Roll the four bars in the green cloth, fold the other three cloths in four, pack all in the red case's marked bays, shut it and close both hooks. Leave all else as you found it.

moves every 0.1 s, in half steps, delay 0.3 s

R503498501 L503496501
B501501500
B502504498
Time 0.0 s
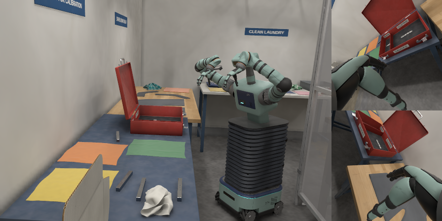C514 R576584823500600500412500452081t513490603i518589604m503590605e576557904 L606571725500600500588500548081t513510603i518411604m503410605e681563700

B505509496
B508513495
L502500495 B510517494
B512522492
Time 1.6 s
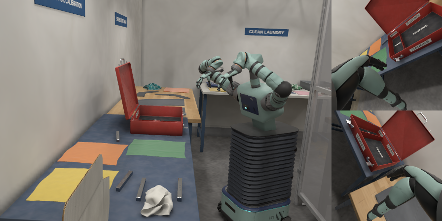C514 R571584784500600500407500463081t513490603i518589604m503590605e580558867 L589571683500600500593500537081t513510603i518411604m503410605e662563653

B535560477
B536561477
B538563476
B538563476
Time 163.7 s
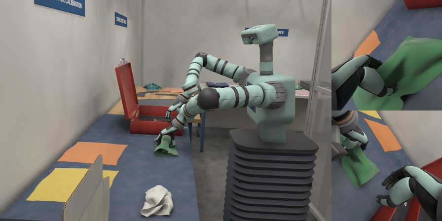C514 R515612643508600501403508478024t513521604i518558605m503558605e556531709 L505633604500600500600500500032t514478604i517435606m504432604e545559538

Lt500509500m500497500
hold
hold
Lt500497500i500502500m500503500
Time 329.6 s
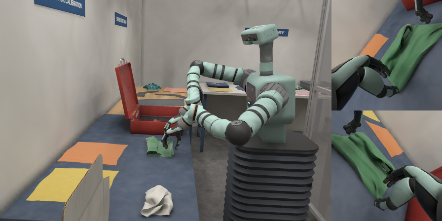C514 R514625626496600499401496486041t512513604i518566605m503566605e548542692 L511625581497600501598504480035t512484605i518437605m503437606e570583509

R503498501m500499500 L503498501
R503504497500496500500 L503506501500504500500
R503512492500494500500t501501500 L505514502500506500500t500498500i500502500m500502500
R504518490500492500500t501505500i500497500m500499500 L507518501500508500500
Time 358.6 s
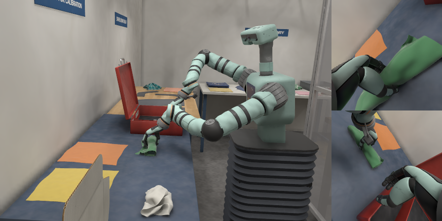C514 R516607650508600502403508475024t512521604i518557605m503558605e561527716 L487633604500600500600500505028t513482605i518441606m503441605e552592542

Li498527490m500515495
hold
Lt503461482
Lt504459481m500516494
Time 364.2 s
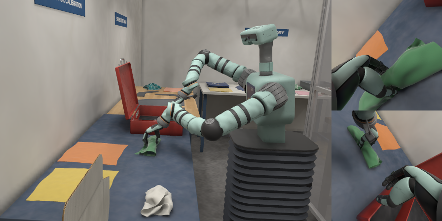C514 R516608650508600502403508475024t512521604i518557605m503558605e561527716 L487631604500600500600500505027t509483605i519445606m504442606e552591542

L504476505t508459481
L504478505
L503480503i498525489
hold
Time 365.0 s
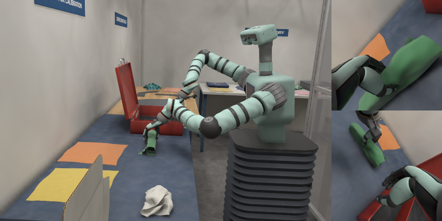C514 R516608650508600502403509475024t512521604i518557605m503558605e561527716 L487626605500600500600500505022t511479605i518446605m504444606e550589543

hold
hold
hold
R508492503 L504484500500504500500
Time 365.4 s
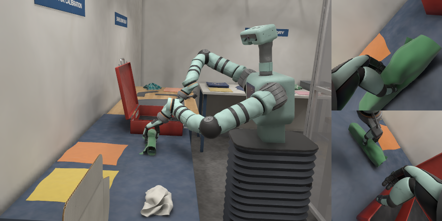C514 R516608650508600502403509475024t512521604i518557605m503558605e561527716 L487626605500600500600500505022t511479605i518446605m504444606e550589543

R512488508500498500500 L504478500500510500500
R514486509500496500500 L505472502500514500500
R515484511500496500500 L505470502498518501500
R516482513500496500500 L504468500498520501500
R516480513500496500500 L503466503500522500500
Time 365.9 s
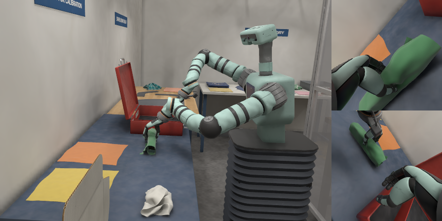C514 R517607650508600502404509475024t512521604i518557605m503558605e562526717 L487625605500600500600500502022t512479605i518446605m504444606e550588542

R519480514500494500500 L503464503500524500500
R520480513500494500500 L504464500500524500500e497480488
R519478516500494500500 L505464502500524500500e497480488
R519478516500494500500 L505462502500524500500e497482493
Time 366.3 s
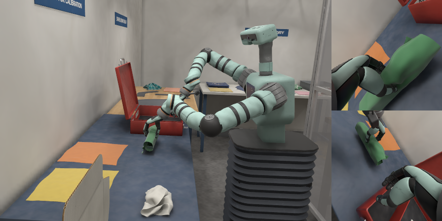C514 R519604653508600502404508472024t512521604i518557605m503558605e565524721 L487620606500600499599500488022t512479605i518446605m504444606e550586540

R519478516500494500500 L505462502500526500500e498484494
R519478514500494500500 L505464502500526500500e498484494
R519480514500496500500 L504466500500522500500e496486495
R519480514502496499500 L504466500500522500500e497486497
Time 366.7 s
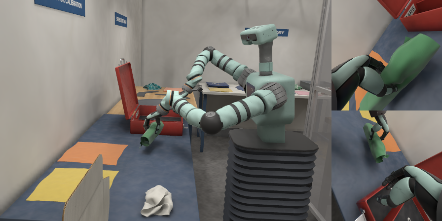C514 R523599656508600502406508467024t512521604i518557605m503558605e570522725 L487614606500600500595500468022t512479605i518446605m504444606e550582537

R518482512502496499500 L503468503500520500500e496488501
R517484510500496500500 L503470503500518500500e496488501
R514486509500496500500 L505474502500516500500e496490501
R510486509 L504476500500512500500e496492501
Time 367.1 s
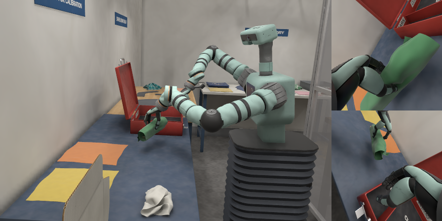C514 R527595660508600503407508464024t512521604i518557605m503558605e575520729 L488608607500600500587500451021t512479605i518446605m504444606e550579535

R508490503500498500500 L504482500500506500500e497494503
L504488499e499496503
Le499498503
R504498500
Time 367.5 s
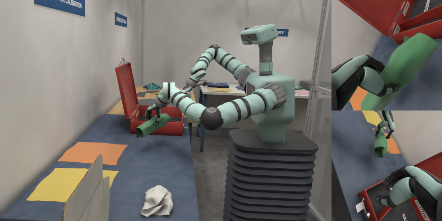C514 R529593662508600503408508461024t512521604i518557605m503558605e579519732 L488604607500600500581500441021t513479605i518446605m504444606e549578535

hold
hold
hold
hold
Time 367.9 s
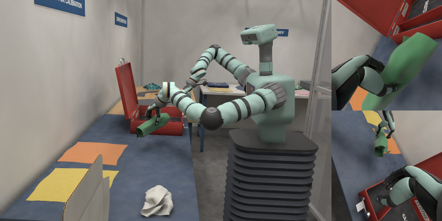C514 R529593662508600503408509461024t512521604i518557605m503558605e579519732 L488604607500600500580500440021t513479605i518446605m504444606e549578535

B500499500
B500497500
B500496500
B500494500
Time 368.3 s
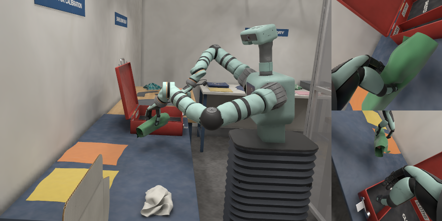C514 R529593662508600503408508461024t512521604i518557605m503558605e579519732 L488604607500600500580500440021t513479605i518446605m504444606e549578535

B500493500
B500492500
B500491500
B500491500
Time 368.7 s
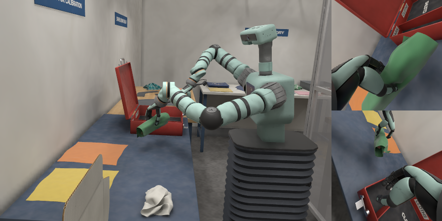C514 R529593664508600503408509461024t512521604i518557605m503558605e579519734 L488604609500600500580500440021t513479605i518446605m504444606e549578537

B500490500
B500490500
B500490500
B500490500
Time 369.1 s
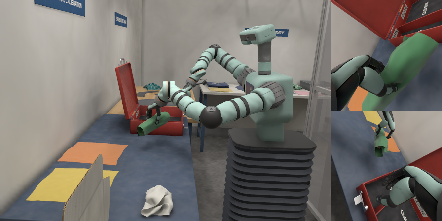C514 R530593668508600503408508461024t512521604i518557605m503558605e579519737 L488604613500600500580500440021t513479605i518446605m504444606e549578540

B500490500
B500491500
B500492500
B500493500
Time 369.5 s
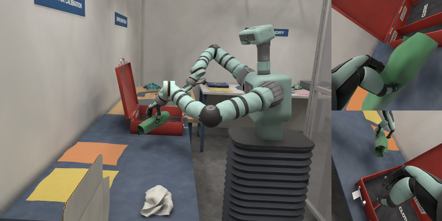C514 R530593672508600503408508461024t512521604i518557605m503558605e579519742 L488604617500600500580500440021t513479605i518446605m504444606e550578545

B500495500
B500496500
hold
B500499500
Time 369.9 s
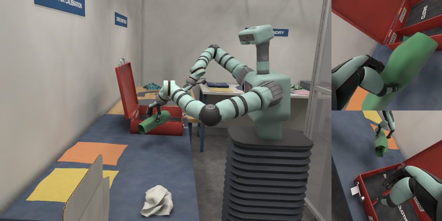C514 R530593676508600503408508461024t512521604i518557605m503558605e580519745 L489604621500600500580500440021t513479605i518446605m504444606e550578548

B500499500
B500498500
B500497500
B500495500
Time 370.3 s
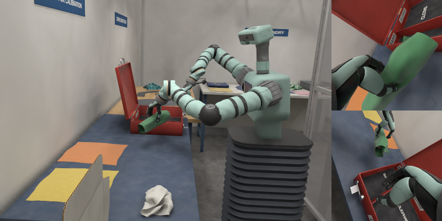C514 R530593677508600503408508461024t512521604i518557605m503558605e580519747 L489604622500600500580500440021t513479605i518446605m504444606e550578550

B500493500
B500492500
B500492500
B500491500
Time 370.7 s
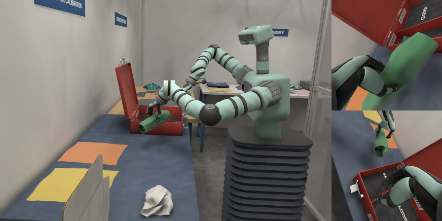C514 R530593678508600503408509461024t512521604i518557605m503558605e580519748 L489604623500600500580500440021t513479605i517446605m504444606e550578551

B500490500
B500490500
B500490500
B500490500
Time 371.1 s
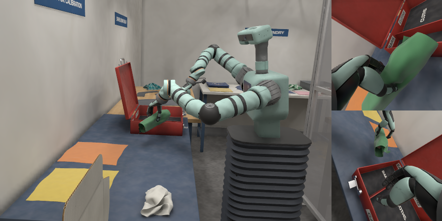C514 R530593682508600503408509461024t512521604i518557605m503558605e580519752 L489604627500600500580500440021t513479605i517446605m504444606e550578555

B500490500
B500491500
B500492500
B500493500
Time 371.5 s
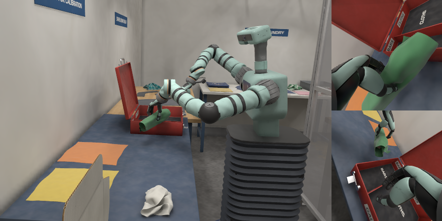C514 R531593687508600503408508461024t512521604i518557605m503558605e580519756 L489604632500600500580500440021t513479605i518446605m504444606e550578559

B500494500
B500496500
B500497500
hold
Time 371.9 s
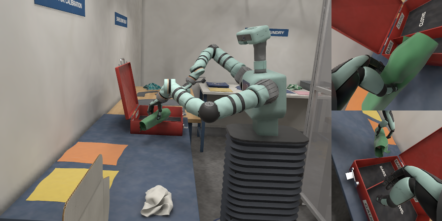C514 R531593690508600503408508461024t512521604i518557605m503558605e580519760 L489604635500600500580500440021t513479605i518446605m504444606e551578563

B500499500
B500497500
B500495500
B500493500
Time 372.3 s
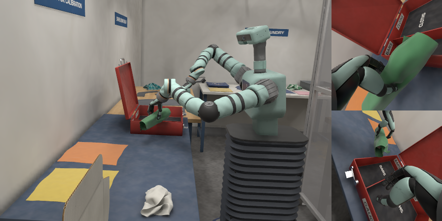C514 R531593691508600503408508461024t512521604i518557605m503558605e580519761 L489604636500600500580500440021t513479605i518446605m504444606e551578564

B500491500
B500491500
B500492500
B500493500
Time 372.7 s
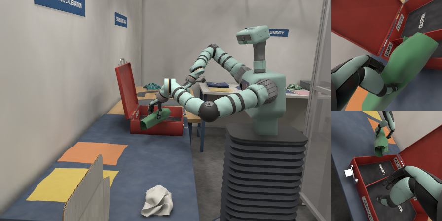C514 R531593693508600503408509461024t512521604i518557605m503558605e581519763 L489604638500600500580500440021t513479605i517446605m504444606e551578566

B500494500
hold
hold
hold
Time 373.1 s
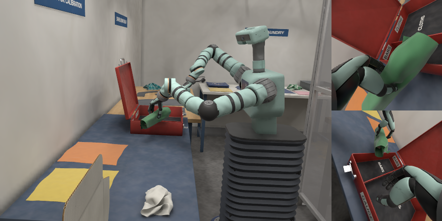C514 R531593697508600503408508461024t512521604i518557605m503558605e581519767 L490604642500600500580500440021t513479605i517446605m504444606e551578570

hold
hold
hold
L505490507500506500500
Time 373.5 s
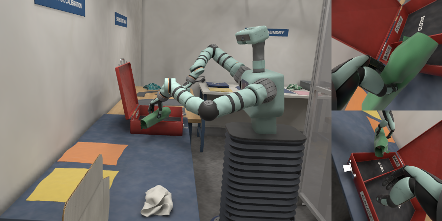C514 R531593698508600503408508461024t512521604i518557605m503558605e581519768 L490604643500600500580500440021t513479605i517446605m504444606e551578570

L505490513500514500500
L504490516498518501500
L505490517498520501500
L506490521500522500500
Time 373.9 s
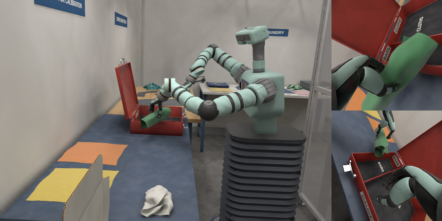C514 R531593698508600503408508461024t512521604i518557605m503558605e581519768 L490604643501600500578500438021t513479605i517446605m504444606e551578571

L505488524500524500500
L506488526498528501500
L506490526498530501500
L506492526498530501500
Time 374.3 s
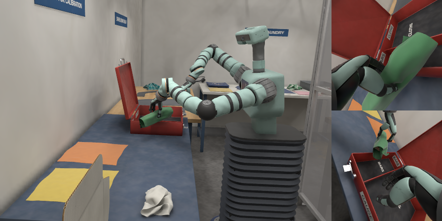C514 R531593698508600503408509461024t512521604i518557605m503558605e581519767 L490605648501600500568499426021t513479605i517446605m504444606e550578574

L507490527498530501500
L507490529497530499500
L505490528497530499500
L505490528500532500500
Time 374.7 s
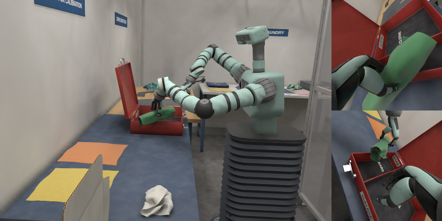C514 R531593698508600503408508461024t512521604i518557605m503558605e581519767 L491605653501600498549498413021t513478605i517446605m504445606e548578579

L507490527500532500500
L509490527498530501500
L508490525499528503500
L505490524499526503500
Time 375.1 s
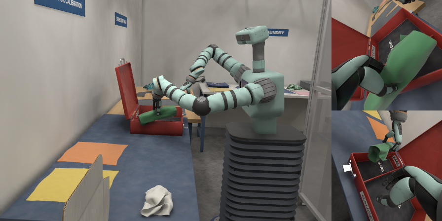C514 R531593698508600503408508461024t512521604i518557605m503558605e581519767 L491605660501600497527497404020t513478605i517446605m504445606e546577587

L505488524498526501500
L506490519498524501500
L505490517498520501500
L506490515498518501500
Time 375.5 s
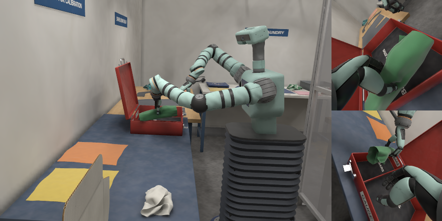C514 R531593698508600503408508461024t512521604i518557605m503558605e581519767 L492605666500600496506496400019t514477605i517446605m504446605e544575596

L507490512499514503500
L507490506501508502500
hold
hold
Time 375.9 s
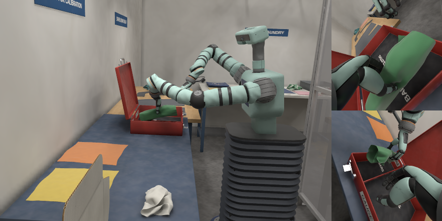C514 R531593698508600503408509461024t512521604i518557605m503558605e581519767 L492605670500600495490495401019t514477605i517446605m504446605e544572604

hold
hold
hold
hold
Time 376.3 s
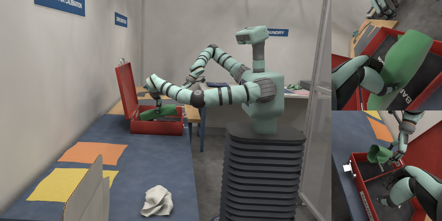C514 R531593698508600503408508461024t512521604i518557605m503558605e581519768 L492605670499600495488495401018t514477605i517447604m504446605e544572606

hold
hold
hold
hold
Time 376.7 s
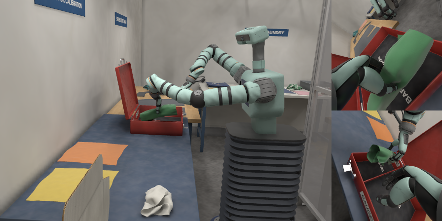C514 R531593698508600503408508461024t512521604i518557605m503558605e581519768 L492605670499600495488495401018t514477605i517447604m504446605e544572606

L503500497
L503512497
L504522499500498500500
L504526499
L503528497
L505528496501498502500
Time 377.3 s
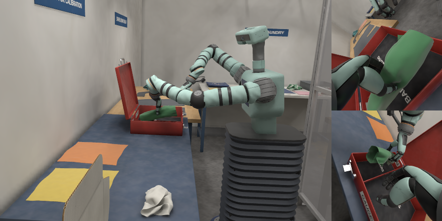C514 R531593698508600503408508461024t512521604i518557605m503558605e581519768 L492607670499600495488495401018t514477605i517447604m504446605e544573606

L506526498
L504522499
L504516499
L504512500499500503500
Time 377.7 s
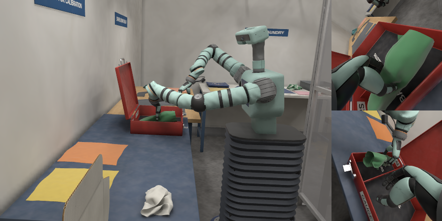C514 R531593698508600503408508461024t512521604i518557605m503558605e581519768 L492616670500600495490495401018t514477605i517447604m504446605e545577606

L505508502
L505506502498500501500
L504506505
L504504505498500501500
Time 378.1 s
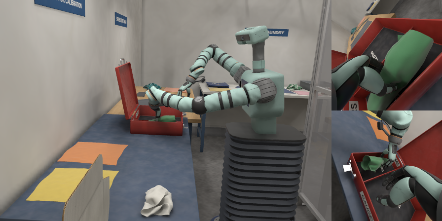C514 R531593698508600503408508461024t512521604i518557605m503558605e581519768 L492622670499600495490495401018t514477605i517447604m504446605e546580607

L504504505m500512495
L504504505
L504502505
L504500505
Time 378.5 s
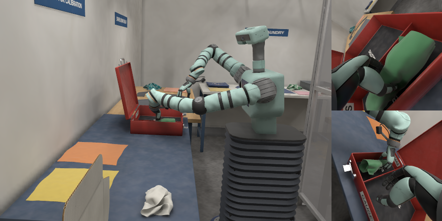C514 R531593698508600503408508461024t512521604i518557605m503558605e581519767 L492625672499600493490493401018t514477605i517447604m504447605e547581609

hold
hold
L506492498
hold
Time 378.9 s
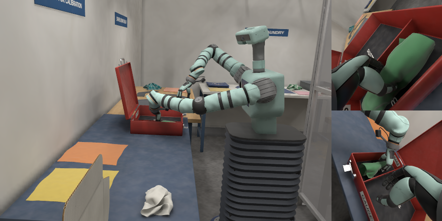C514 R531593698508600503408508461024t512521604i518557605m503558605e581519767 L492628673499600493490493401017t514477605i517447604m504447604e547581612

hold
L504492499
hold
hold
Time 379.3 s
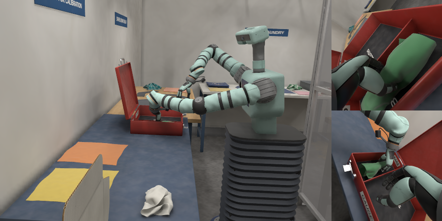C514 R531593698508600503408508461024t512521604i518557605m503558605e581519767 L492628673499600493490493401017t514477605i517447604m504448604e547581611

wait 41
L504494499
L504496499502500499500
L504500500
L504502500502500499500
L504502500
L504504500
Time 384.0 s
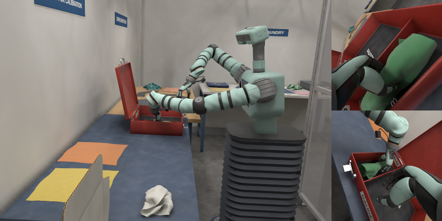C514 R531593698508600503408508461024t512521604i518557605m503558605e581519767 L492628673499600494490494401017t514477605i517447604m504448604e547581612

hold
L504502500502500499500
hold
L504502499
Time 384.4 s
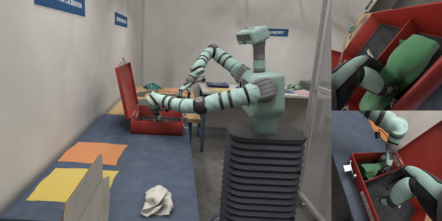C514 R531593698508600503408508461024t512521604i518557605m503558605e581519767 L492629674499600494490494401017t514478605i517448604m504448604e547581613

hold
hold
hold
hold
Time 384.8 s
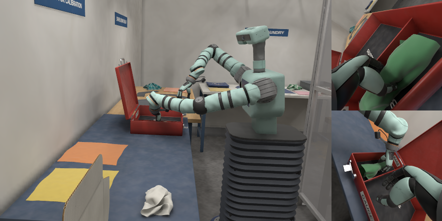C514 R531593698508600503408508461024t512521604i518557605m503558605e581519767 L492629674499600495490494401016t514477604i517447604m504449604e547581613

hold
hold
hold
hold
hold
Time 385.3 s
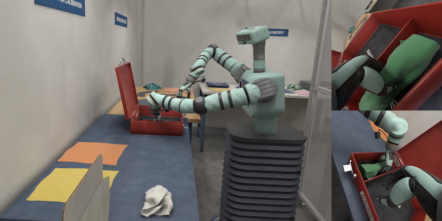C514 R531593698508600503408508461024t512521604i518557605m503558605e581519767 L492629674499600495490494401016t514477604i517447604m504449604e547581613

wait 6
L503498497
L503494497
hold
hold
hold
hold
hold
L504500499i499523490
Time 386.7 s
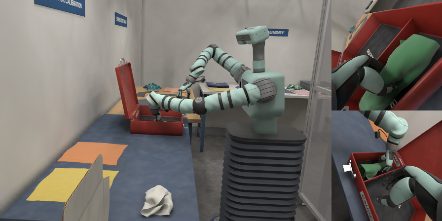C514 R531593698508600503408508461024t512521604i518557605m503558605e581519767 L492629674499600495490495401016t514477604i517447604m504448604e547581612

Lt502471488i500516494m500505498
Lt500491497i500501499m500495500
Lt499508500i500489501m500487501
Lt498511500i500488501m500487501
Lt498512500i499488500m500489501
Lt499510500i499493500
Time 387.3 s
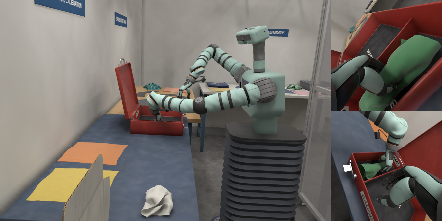C514 R531592698508600503408508461024t512521604i518557605m503558605e581519767 L492629674499600495490495401017t514477604i519447605m504448604e547581613

Li499498500
Lt500500501i500501500
Lt500498500i500503500
Lt500497500i500502500
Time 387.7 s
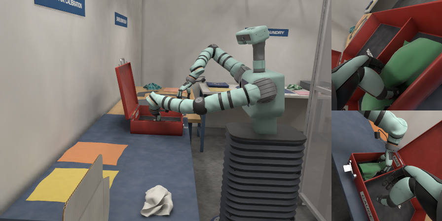C514 R531593697508600503408508461024t512521604i518557605m503558605e581519767 L492630673499600495490495401042t512488604i518433605m504435606e547582612

hold
Lt500499500m499497499
hold
hold
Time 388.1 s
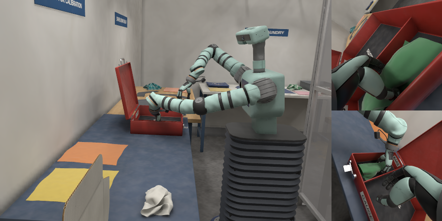C514 R531593698508600503408508461024t512521604i518557605m503558605e581519767 L492630673499600495490495401041t512488604i518434605m504434606e547582612

hold
L503488503
L503482503i500499500
L505478502m500496500
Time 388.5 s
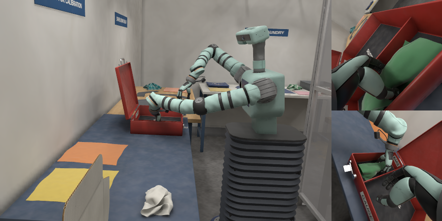C514 R531592697508600503408508461024t512521604i518557605m503558605e581519767 L492630673499600495490495401040t512487604i518434605m503434605e547582612

L504476500t500501500m500496500
L504474499m500497500
L503472497m501500500
L503472497m500502500
